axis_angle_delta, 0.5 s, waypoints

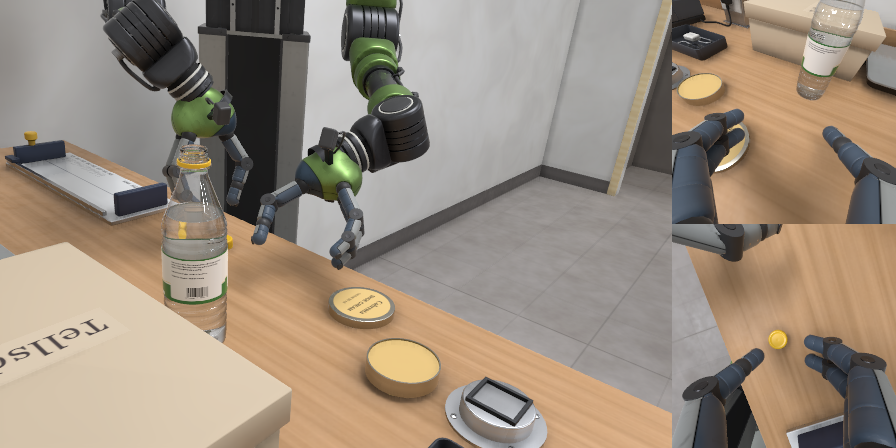R 500 -32 73, 25 13 -96, 51 -86 2, 44, tips 0 -31 145, 12 30 146, -12 30 146. L 633 88 69, 77 -35 -53, -40 -92 1, 86, tips 0 52 145, 12 -51 146, -12 -51 146. Camera 1259 49 359, -92 12 -38, 9 99 8

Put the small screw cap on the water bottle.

right position: -1.0 0.8 0.2; rotation: 0.21 -0.63 0.75 2.5; gripper: 4.6; thumb: 0.0 -0.1 0.0; index: 0.0 0.1 0.0; middle: 0.0 0.1 0.0
left position: 0.4 -1.8 -0.7; rotation: -0.38 -0.88 0.29 8.4; gripper: 8.7; thumb: 0.0 0.0 0.0; index: 0.0 0.0 0.0; middle: 0.0 0.0 0.0
